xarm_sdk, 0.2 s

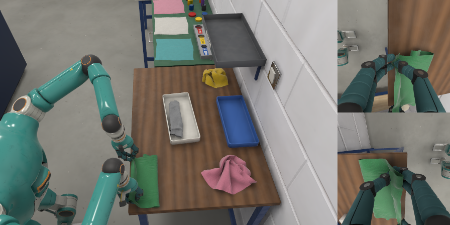R 524 -101 37, 20 -1 -98, -98 -1 -20, 0, tips 0 -7 146, 12 3 147, -12 5 148. L 503 96 38, 20 0 -98, 98 -1 20, 0, tips 0 7 147, 12 -5 148, -12 -5 148. Base. Camera 641 -573 1045, 4 68 -74, 100 -6 -1
right.set_servo_cartesian([524.3, -101.0, 36.6, -168.7, -0.4, -89.8])
right.set_gripper_position(0)
right.move_thumb(0.0, -6.8, 146.3)
right.move_index(11.5, 3.4, 147.1)
right.move_middle(-11.5, 5.5, 147.6)
left.set_servo_cartesian([503.5, 95.9, 38.2, 168.6, -0.2, 89.5])
left.set_gripper_position(0)
left.move_thumb(0.0, 7.4, 146.6)
left.move_index(11.5, -5.2, 147.8)
left.move_middle(-11.5, -5.2, 148.1)
base.move(0.0, 0.0, 0.0)

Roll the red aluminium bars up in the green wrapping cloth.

right.set_servo_cartesian([523.3, -101.8, 32.6, -168.3, 0.1, -89.8])
right.move_thumb(0.0, 3.9, 141.5)
right.move_index(11.5, -3.2, 144.3)
right.move_middle(-11.5, -3.2, 143.8)
left.set_servo_cartesian([502.5, 95.9, 32.2, 168.1, -0.1, 89.5])
left.move_thumb(0.0, -3.5, 141.7)
left.move_index(11.5, 4.4, 143.3)
left.move_middle(-11.5, 4.5, 143.6)
